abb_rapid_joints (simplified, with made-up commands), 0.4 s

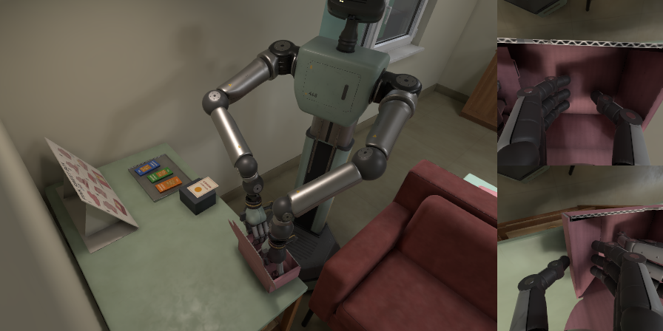R joints 73 21 -102 84 -54 -16 82, 557 -25 830, 17 22 -96, 39 88 27, 32, tips 0 -25 145, 23 26 147, 0 25 146, -23 23 146. L joints 78 6 -115 52 -60 5 22, 615 83 801, 2 -2 -100, 47 88 -1, 31, tips 0 26 145, 23 -23 147, 0 -23 146, -23 -24 147. Torso joints 814. Base. Camera 1218 288 1824, -66 -37 -65, -53 84 7
T_ROB_R: MoveAbsJ [72.9,21.5,-101.6,84.2,-53.8,-16.3,81.9], v10, fine, tool0;
T_ROB_R: g_MoveTo 31.9;
T_ROB_R: Set_thumb [0.0,-24.6,144.8];
T_ROB_R: Set_index [23.0,25.9,146.5];
T_ROB_R: Set_middle [0.0,25.0,146.4];
T_ROB_R: Set_ring [-23.0,22.9,146.3];
T_ROB_L: MoveAbsJ [77.8,6.3,-115.0,52.1,-59.8,5.4,22.2], v10, fine, tool0;
T_ROB_L: g_MoveTo 31.0;
T_ROB_L: Set_thumb [0.0,25.6,145.3];
T_ROB_L: Set_index [23.0,-23.4,146.8];
T_ROB_L: Set_middle [0.0,-23.0,146.4];
T_ROB_L: Set_ring [-23.0,-23.6,146.8];
Set_torso [814.1];
Set_base [0.0,0.0,0.0];

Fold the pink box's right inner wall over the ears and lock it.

T_ROB_R: MoveAbsJ [73.5,5.5,-104.2,59.4,-67.0,-6.4,79.6], v300, fine, tool0;
T_ROB_R: g_MoveTo 12.5;
T_ROB_R: Set_thumb [0.0,-18.4,143.2];
T_ROB_R: Set_index [23.0,23.9,146.1];
T_ROB_R: Set_middle [0.0,20.1,146.1];
T_ROB_R: Set_ring [-23.0,19.2,145.9];
T_ROB_L: MoveAbsJ [77.1,6.4,-115.4,52.3,-58.9,4.4,22.4], v20, fine, tool0;
T_ROB_L: g_MoveTo 31.8;
T_ROB_L: Set_thumb [0.0,26.6,145.3];
T_ROB_L: Set_index [23.0,-32.1,150.1];
T_ROB_L: Set_middle [0.0,-22.9,146.5];
T_ROB_L: Set_ring [-23.0,-23.6,146.9];
Set_torso [813.3];
Set_base [-0.1,-0.1,0.0];
